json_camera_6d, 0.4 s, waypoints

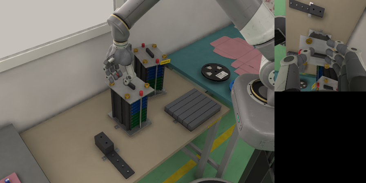R -74 -59 1191, -4 74 67, -79 -44 43, 34, tips 0 -30 176, 30 27 178, 0 28 178, -30 27 178. Base. Camera 1826, 1 -75 -66
{"arm": {"position": [-0.074, -0.059, 1.191], "rotation": [-0.610, 0.516, -0.601, -0.792, -0.436, 0.428], "gripper": 0.034, "thumb": [0.000, -0.030, 0.176], "index": [0.030, 0.027, 0.178], "middle": [0.000, 0.028, 0.178], "ring": [-0.030, 0.027, 0.178]}, "base": [0.000, 0.000, 0.000]}

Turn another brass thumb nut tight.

{"arm": {"position": [-0.062, -0.044, 1.185], "rotation": [0.250, 0.638, -0.729, -0.967, 0.130, -0.218], "gripper": 0.034, "thumb": [0.000, -0.030, 0.176], "index": [0.030, 0.027, 0.178], "middle": [0.000, 0.028, 0.178], "ring": [-0.030, 0.027, 0.178]}, "base": [0.000, 0.000, 0.000]}
